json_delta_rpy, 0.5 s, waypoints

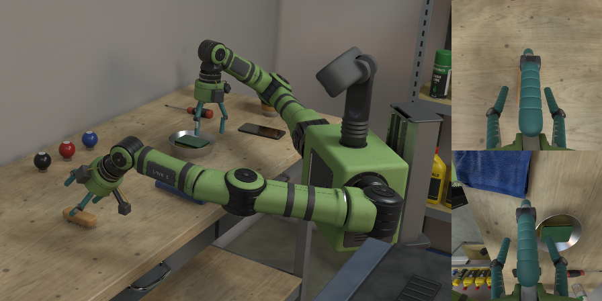R 330 -408 120, 7 7 -99, 97 -23 5, 82. L 708 -118 71, 49 -49 -72, -35 -87 35, 82. Camera 738 1475 894, -22 -89 -40, -97 23 4

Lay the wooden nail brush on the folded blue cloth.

{"right": {"position": {"x": -0.1, "y": -0.2, "z": 0.0}}, "left": {"position": {"x": 1.5, "y": 0.4, "z": -34.6}, "rotation": {"roll": -0.7, "pitch": -1.0, "yaw": 0.0}}}
